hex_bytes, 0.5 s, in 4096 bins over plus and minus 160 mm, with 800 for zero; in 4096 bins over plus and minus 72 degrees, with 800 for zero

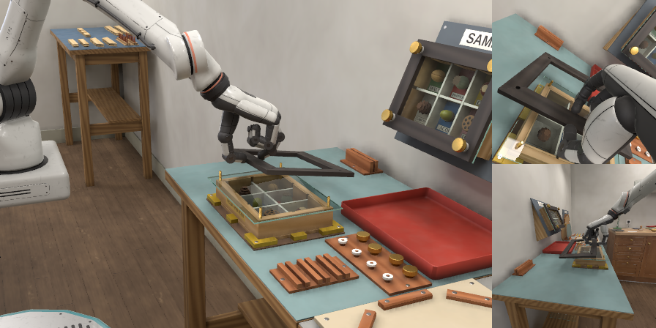R 22 444 1268, 6 100 3, 95 -7 32, 13, tips 27 42 154, 28 89 157, 9 64 89, -15 61 79, -31 60 72. Base. Camera 555, 0 33 94, 100 -1 0

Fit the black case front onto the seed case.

5DC5DD7DB7EF80A819FFF800800800800800800800800800800800800800800800800800800
